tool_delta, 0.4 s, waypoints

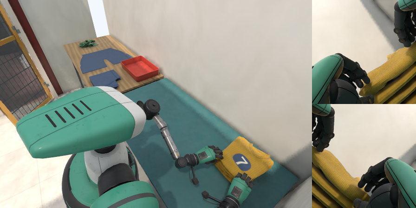R 394 825 362, 58 62 53, 36 -77 52, 21, tips 15 29 124, 21 64 126, 4 65 125, -13 65 121, -28 67 109. L 321 827 480, 73 64 26, -63 77 -12, 20, tips 15 -29 125, 21 -64 125, 4 -65 125, -13 -65 121, -27 -66 109. Base. Camera 1717, -1 66 75, 100 2 0

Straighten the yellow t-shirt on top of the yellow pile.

R510480466500500500499t500500500i499500500m500500500r500501500l500500500 L512519467500500500501t500500500i500500500m500500500r500500500l500500500 B500500500
